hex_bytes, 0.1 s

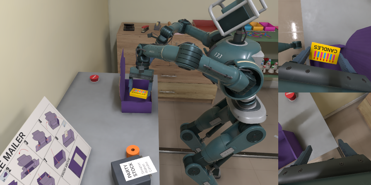R 86 608 1339, -38 92 13, 32 0 95, 86. L 11 616 973, -9 96 -26, -95 0 32, 87. Base. Camera 739, 1 54 84, 100 -1 0

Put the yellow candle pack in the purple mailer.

80080080080080080036E6BE8717D284980670F386800800800
